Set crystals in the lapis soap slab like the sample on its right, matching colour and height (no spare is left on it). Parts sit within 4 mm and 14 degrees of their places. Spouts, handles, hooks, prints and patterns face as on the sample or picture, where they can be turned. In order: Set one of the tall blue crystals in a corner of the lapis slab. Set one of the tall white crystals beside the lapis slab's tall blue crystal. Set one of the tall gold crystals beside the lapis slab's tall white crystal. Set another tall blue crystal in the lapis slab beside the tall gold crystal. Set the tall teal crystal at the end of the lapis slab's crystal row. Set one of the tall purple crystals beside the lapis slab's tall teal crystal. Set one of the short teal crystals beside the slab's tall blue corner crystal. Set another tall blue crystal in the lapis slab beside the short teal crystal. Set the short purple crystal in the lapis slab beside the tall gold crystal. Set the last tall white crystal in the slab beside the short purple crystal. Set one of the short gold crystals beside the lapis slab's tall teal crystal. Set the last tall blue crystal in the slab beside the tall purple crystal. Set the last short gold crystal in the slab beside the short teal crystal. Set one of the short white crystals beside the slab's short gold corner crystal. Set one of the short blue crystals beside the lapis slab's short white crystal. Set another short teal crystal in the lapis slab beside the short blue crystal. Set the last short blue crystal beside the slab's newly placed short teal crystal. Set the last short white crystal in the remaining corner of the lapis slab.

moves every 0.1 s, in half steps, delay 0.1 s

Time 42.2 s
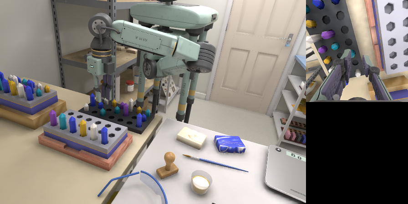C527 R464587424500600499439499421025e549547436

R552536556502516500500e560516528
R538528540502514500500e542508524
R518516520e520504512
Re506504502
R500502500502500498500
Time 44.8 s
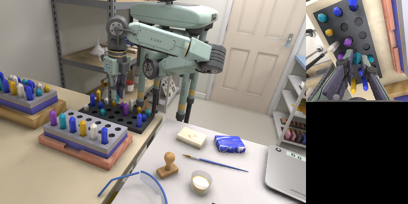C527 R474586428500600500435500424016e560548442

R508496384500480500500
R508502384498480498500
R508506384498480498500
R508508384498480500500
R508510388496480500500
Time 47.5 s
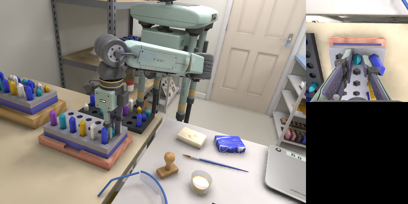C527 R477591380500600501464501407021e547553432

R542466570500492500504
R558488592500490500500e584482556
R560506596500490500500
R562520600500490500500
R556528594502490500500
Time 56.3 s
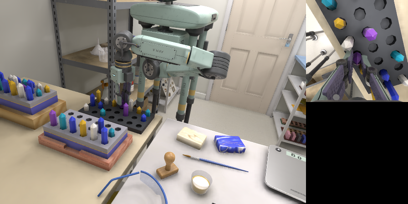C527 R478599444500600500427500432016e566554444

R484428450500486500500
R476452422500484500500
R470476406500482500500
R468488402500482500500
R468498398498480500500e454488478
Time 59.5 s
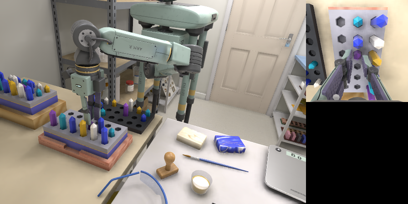C527 R460586388500600500463500407021e537548431

R548486588
R550498596502498500500
R550508598
R550512598502498500500
R550516600
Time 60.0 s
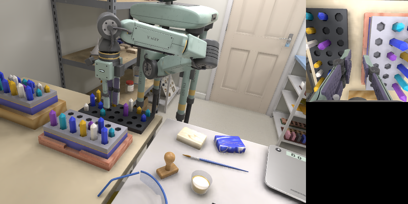C527 R472584411500600499464499407025e553544440

R550516598502498500500e566502548
R550518598e564504550
R548520594502498500500e560508548
R538520576
R528518552
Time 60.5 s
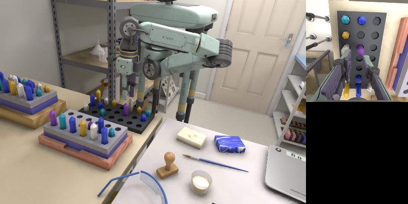C527 R484588436500600499466499406025e570545452

R514512528
hold
R500502502
R500502500502498500500
hold
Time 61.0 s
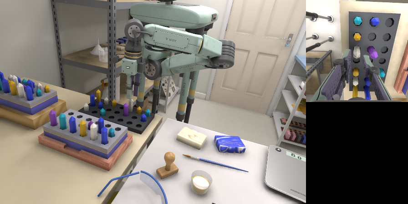C527 R487590441500600500466500406025e574547455

R500500500
R500504500500502500500
R500524500500506500500
R500546500500508500500
R500546500500506500500
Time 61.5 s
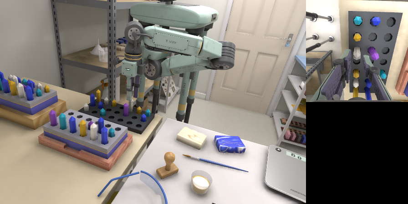C527 R487593441500600500464500407025e575548455

R500530500500504500488
R500514500
R500506500500500500500
R500502500
hold
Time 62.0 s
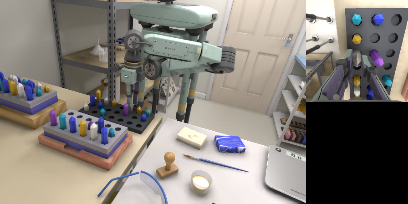C527 R487599441500600500462500407017e575552453

R500502500500500500495
hold
R500498500
R500474500
R498442498
R492418490
R484410478
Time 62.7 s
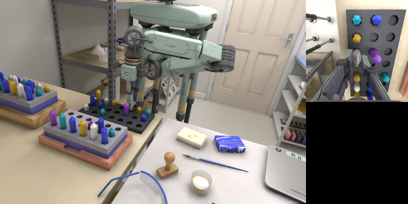C527 R487594440499600500462500407016e575550454

R468428454500500498500
R452446432e438462470
R440470420e430472462
R436484414e428482458
R436496412
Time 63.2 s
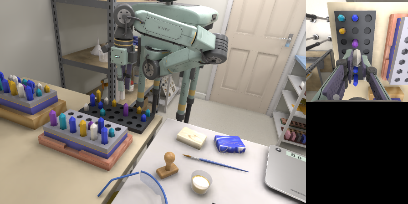C527 R478577428500600501462501407016e562540448

R436502412
R436508412
R436514412
R438518414
R440520416
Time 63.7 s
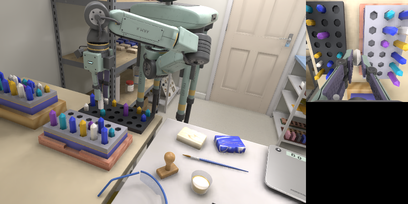C527 R462577406501600501462501407016e542541437

R452522432
R466522452
R482514476
hold
hold
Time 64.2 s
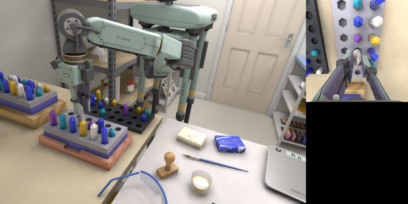C527 R451582391500600501462501407016e529544431

hold
R502508498500498500500
R502516498
R500522500
R500526502
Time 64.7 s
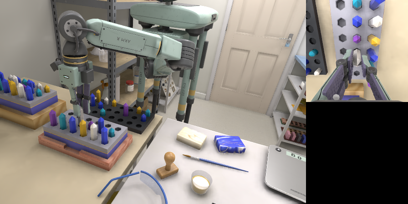C527 R451583391500600500463500407016e529545430

R500520500
R500512498500500500510
R500504500500500500508
hold
hold
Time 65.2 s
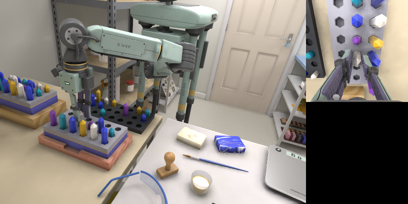C527 R451587391500600500463500407024e530547430

hold
hold
R500472500
R502446504
R506436524
R514448548
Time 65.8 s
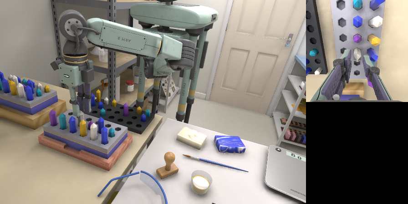C527 R451580392500600500463500407025e529544431

R522478570500498500500
R528508586e556502514
R530526594502498500500e560522506
R530532594502498500500e556522508
R530538596
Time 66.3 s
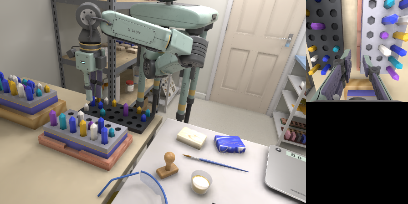C527 R457579412500600499464499407025e540542435

R528538594502498500500
R528540592
R528542590502498500500
R526544590
R526546586502498500500
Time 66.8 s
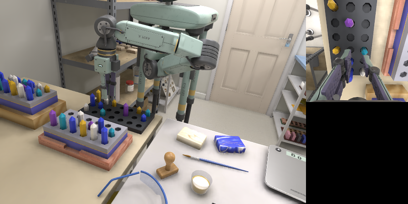C527 R465589435500600499466499406025e553545439

R520540568
R514530548502498500500
R508518524
hold
R500500500
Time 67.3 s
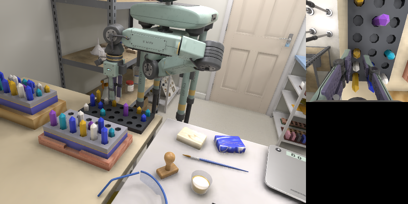C527 R468597448500600499467499406025e558546442

hold
hold
hold
R500524500502498500500e498524486
R500544500e492550472
R500544500e494546476
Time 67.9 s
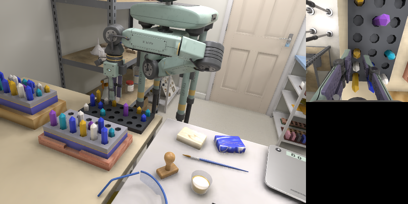C527 R468598448500600500467500405025e558548441

R500526500500500500488
R500512502
hold
R500504500
hold
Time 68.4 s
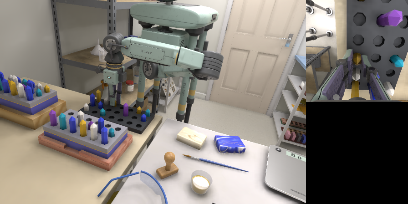C527 R468604448500600500468500405017e558554438

R500502500500500500495
hold
R500498500
R500474500
R496446494
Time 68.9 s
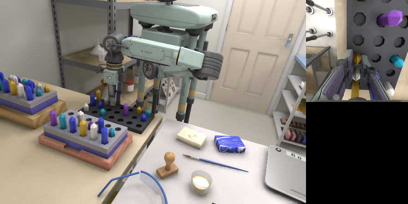C527 R468604448500600500468500405016e558554438

R482438464
R466452430500502500500
R456468408
R452474402498502500500
R452478402498502500500
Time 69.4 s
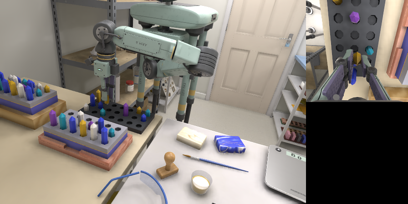C527 R462592434500600501467501406016e551550436

R452480404498502500500
R452482400498504500500
R450484400
R450488400
R452492402496502500500
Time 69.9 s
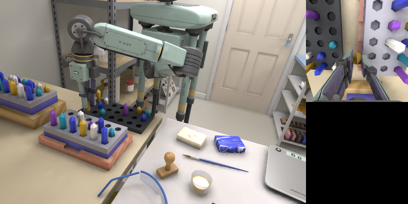C527 R449587409500600502465502406016e536550430

R462502422
R474510448
R486510472498502502500
hold
hold
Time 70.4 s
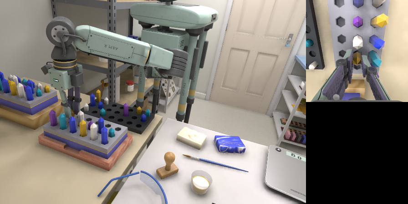C527 R442587394500600501463501407016e523551426

hold
hold
R500506500
R500514500
R502522500
R502526500
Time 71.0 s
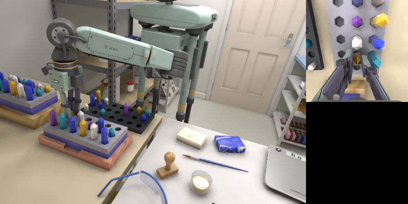C527 R442589394500600500463500407016e523552426

R500520502
R500514500500500498510
R500504500500500498504
hold
hold
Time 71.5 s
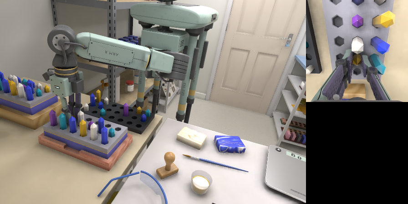C527 R443593394500600500463501407020e524554426

hold
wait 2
R500468500
R500440508500502502500
R502442544500506502500
R506470582500512500504
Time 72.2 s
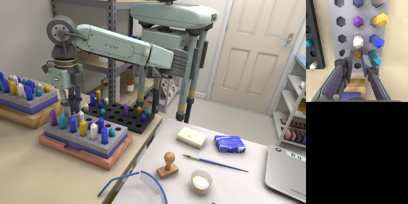C527 R443585396500600500462500407021e523551426

R508494606500516498500
R510504612500516500500
R510512616500516500500
R510516614502514500500
R508522614502514498500
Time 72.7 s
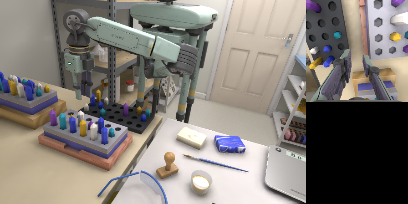C527 R445584423500600499450499413025e531548429

R508524610502516498500
R506524590502516500500
R504520560502514500500
R504514532
R502506510502504500500
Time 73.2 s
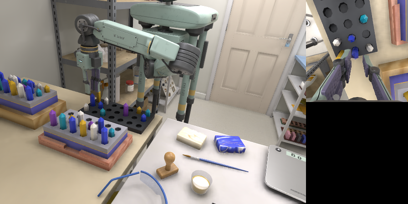C527 R446590445500600499440499420025e533548430

hold
hold
R498524500
R498548500500498500500
R500548500
